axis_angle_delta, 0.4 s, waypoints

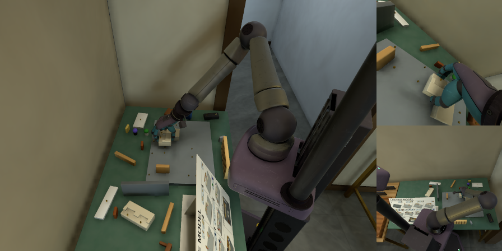R 504 -33 69, -2 -1 -100, 89 45 -2, 52, tips 15 12 124, 24 80 125, 6 80 125, -10 43 56, -22 42 51. Base. Camera 74 635 889, 31 -66 -68, -89 -46 4

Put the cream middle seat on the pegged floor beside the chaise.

position: 0.0 0.0 -1.1; gripper: 3.8; thumb: 0.1 2.4 -0.4; index: -0.1 -1.2 -0.1; middle: 0.0 -1.1 -0.2; ring: 0.0 0.0 0.0; little: 0.0 0.0 0.0
